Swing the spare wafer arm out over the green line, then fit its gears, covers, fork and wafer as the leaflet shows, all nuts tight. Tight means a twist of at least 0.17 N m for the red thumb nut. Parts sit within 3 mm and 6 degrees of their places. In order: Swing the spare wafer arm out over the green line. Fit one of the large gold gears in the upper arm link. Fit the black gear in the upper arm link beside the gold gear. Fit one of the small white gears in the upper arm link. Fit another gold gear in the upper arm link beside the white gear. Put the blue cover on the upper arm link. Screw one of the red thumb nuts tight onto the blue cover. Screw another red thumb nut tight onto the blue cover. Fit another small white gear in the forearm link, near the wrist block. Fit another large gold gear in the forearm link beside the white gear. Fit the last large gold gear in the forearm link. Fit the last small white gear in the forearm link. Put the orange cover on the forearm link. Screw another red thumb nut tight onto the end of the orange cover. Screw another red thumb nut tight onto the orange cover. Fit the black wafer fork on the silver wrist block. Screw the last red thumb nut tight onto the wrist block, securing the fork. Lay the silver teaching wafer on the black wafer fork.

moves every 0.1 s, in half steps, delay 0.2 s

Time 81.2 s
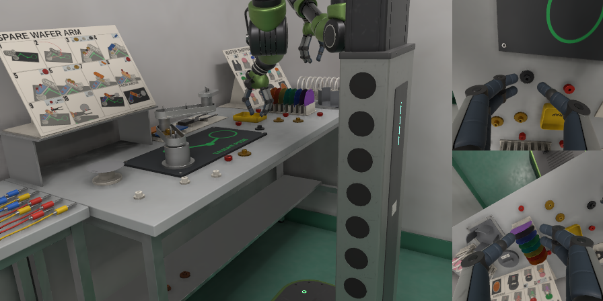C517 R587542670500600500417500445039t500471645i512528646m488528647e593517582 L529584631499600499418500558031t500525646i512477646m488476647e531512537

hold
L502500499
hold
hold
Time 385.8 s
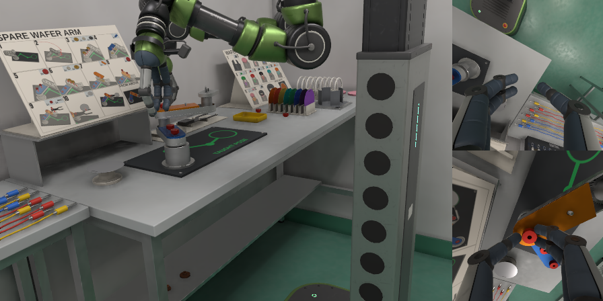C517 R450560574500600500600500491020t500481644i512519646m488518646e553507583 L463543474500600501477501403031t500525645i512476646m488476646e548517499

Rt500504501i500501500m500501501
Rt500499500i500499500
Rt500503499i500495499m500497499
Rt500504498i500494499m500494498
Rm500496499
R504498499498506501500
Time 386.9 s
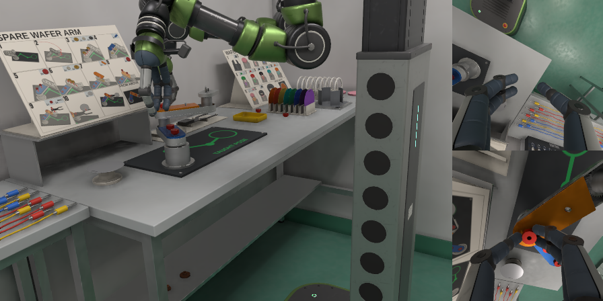C517 R450560574501600499594499466017t500483645i512516646m488518646e551506581 L463543474500600501477501403031t500525645i512476646m488476646e548517499

R504498500504658500500
R504496500504660499500t500509497
R502496499504660499500
R502496499504660499500m500495499
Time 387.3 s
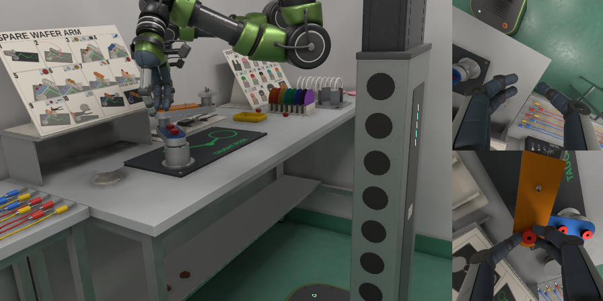C517 R451560574500600498539498408016t500484644i512516646m488517646e540498576 L463543474500600501477501403031t500525645i512476646m488476646e548517499

R502496499503656497500
R504494500503622497500
hold
R505494502501534497500
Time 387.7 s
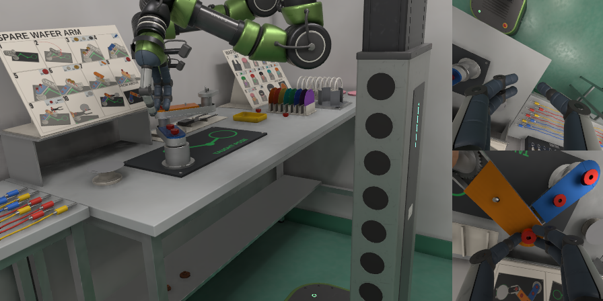C517 R451560574499600498456498410016t500483645i512515646m488516646e524481575 L463543474500600501477501403031t500525645i512476646m488476646e548517499

hold
hold
hold
R503496501500496500500t500508497m500497499
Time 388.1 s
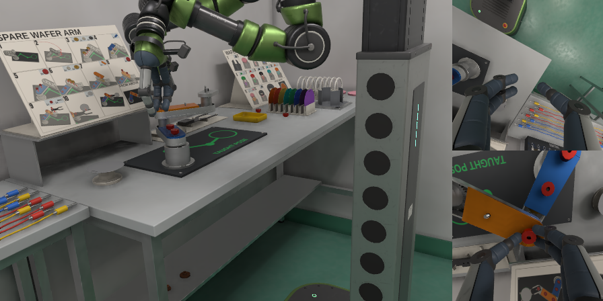C517 R451560574500600500437500422016t500483645i512516646m488517646e521478575 L463543474500600501477501403031t500525645i512476646m488476646e548517499

R502496499500486500500t500503499i500497499m500498499
R500496500499446503500t500499500i500500499m500500499
R500498500499404503500t500498500i500502500m500501500
R501498502499368503500t500499500m500502500
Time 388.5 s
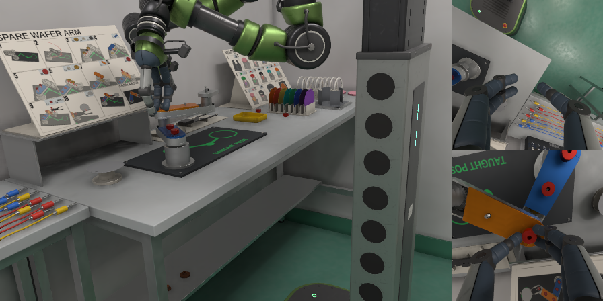C517 R451560574501600499440500420017t500483645i512517646m488517646e522479575 L463543474500600501477501403031t500525645i512476646m488476646e548517499

R503498501501352502500
R505498502503346501500
R505498502503344503500
R505498502503344503500t500501499
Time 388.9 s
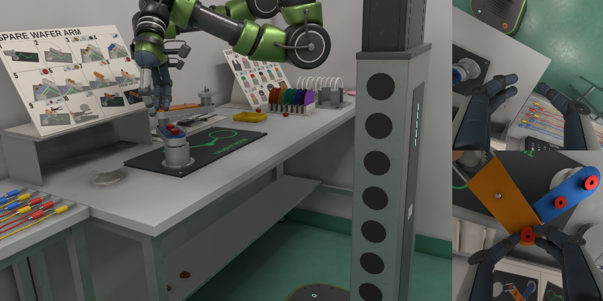C517 R450560574500600497504497400021t500480645i512518646m488519646e537495576 L463543474500600501477501403031t500525645i512476646m488476646e548517499

R503498503501346504500
R503498501501348504500
R501496502500354506500
R500496500500392506500
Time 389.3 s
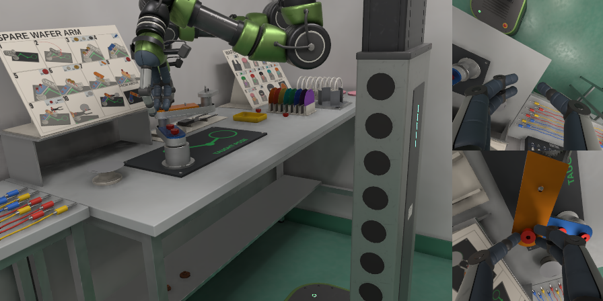C517 R450560574502600499578497437021t500480645i512518646m488519646e549504580 L463543474500600501477501403031t500525645i512476646m488476646e548517499

R501496502500436506500
hold
hold
hold
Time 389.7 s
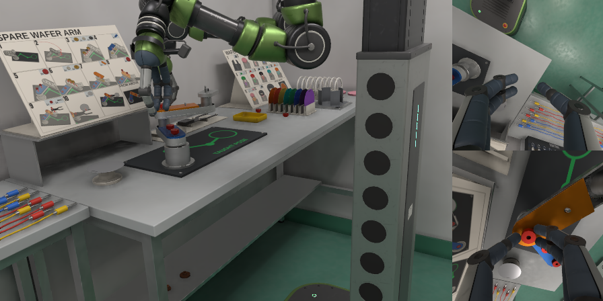C517 R450559574500600500599500489021t500481644i512518646m488519646e553507583 L463543474500600501477501403031t500525645i512476646m488476646e548517499

hold
Rt500501501i500497500m500498500
Rt500502501i500496500m500496500
Rt500503501i500496500
Rt500499500i500499500m500501500
Rt500503498i500497499m500498499
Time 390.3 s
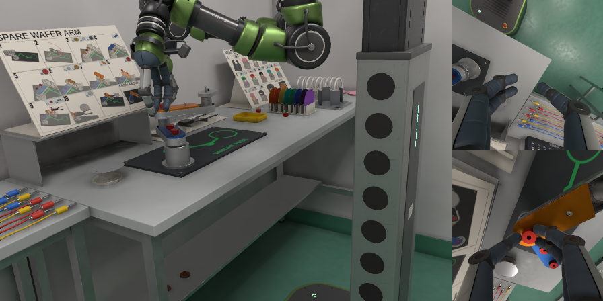C517 R450559574500600500600500491019t500482646i512516647m488518647e554507583 L463543474500600501477501403031t500525645i512476646m488476646e548517499

Rt500508497i500495498m500495498
R503500501500506500500t500510496i500493497m500492497
R504500500499542498500m500493498
R506500500499586498500t500509497i500493498m500492498
R506498500499624498500m500493498
R506498500502644499500
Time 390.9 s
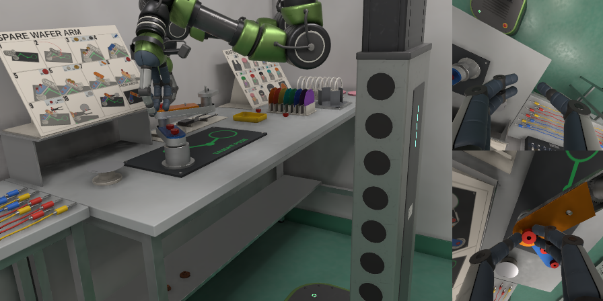C517 R450560574501600499598499480016t500483644i512515646m488517646e552507582 L463543474500600501477501403031t500525645i512476646m488476646e548517499

R506498500503654501500
R506498500504658500500
R506498500504660500500
R506498500504660499500
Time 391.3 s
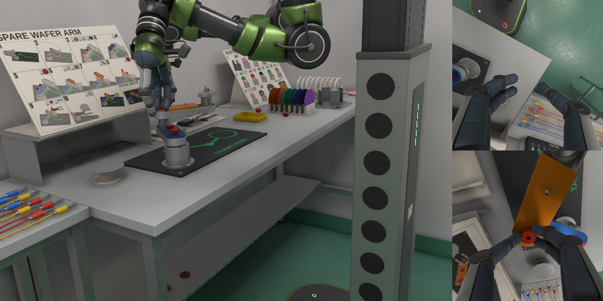C517 R450560574501600498557498418016t500482645i512515646m488516646e544501577 L463543474500600501477501403031t500525645i512476646m488476646e548517499

R506498500504660499500
R506498500503656497500
R506498500503620497500
R507496502501574497500
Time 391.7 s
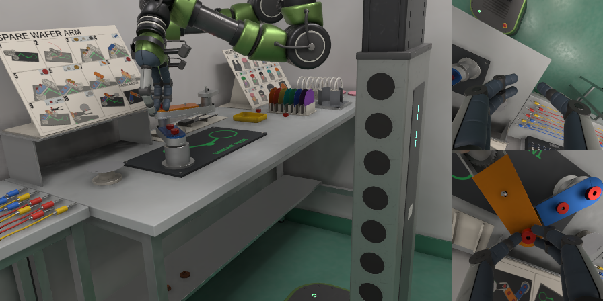C517 R451560574499600499475498403016t500482645i512515646m488516646e528486575 L463543474500600501477501403031t500525645i512476646m488476646e548517499

R507498502501534497500
hold
hold
hold
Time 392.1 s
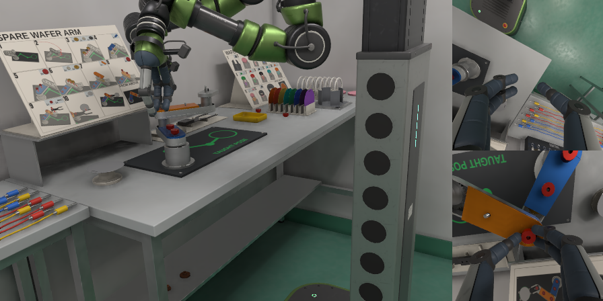C517 R451560574500600500438500422016t500483645i512515646m488516646e522478575 L463543474500600501477501403031t500525645i512476646m488476646e548517499

R504498500498496501500t500508497i500495498m500495498
R503498501498486501500t500503499i500498499m500498499
R501498502498446501500t500499500i500501500m500501500
R500498500500402500500t500498500i500501500m500501500
